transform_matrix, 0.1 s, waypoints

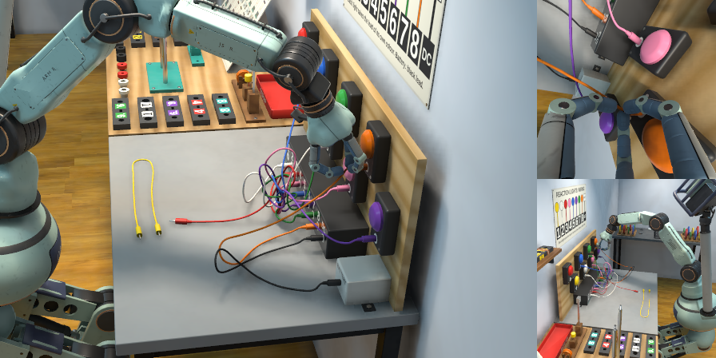R 630 -256 235, 48 0 -88, 88 1 48, 10, tips 0 -23 133, 8 -1 136, -9 0 136. Base. Camera 201 -1495 988, 18 84 -52, 98 -19 4
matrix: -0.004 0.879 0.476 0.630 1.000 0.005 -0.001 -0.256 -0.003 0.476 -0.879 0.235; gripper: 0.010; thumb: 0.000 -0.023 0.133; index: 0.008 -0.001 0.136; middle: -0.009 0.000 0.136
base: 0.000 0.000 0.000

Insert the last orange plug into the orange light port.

matrix: -0.004 0.882 0.472 0.630 1.000 0.005 -0.001 -0.256 -0.003 0.472 -0.882 0.236; gripper: 0.000; thumb: 0.000 -0.016 0.133; index: 0.010 0.005 0.132; middle: -0.011 0.006 0.132
base: -0.001 0.000 0.000
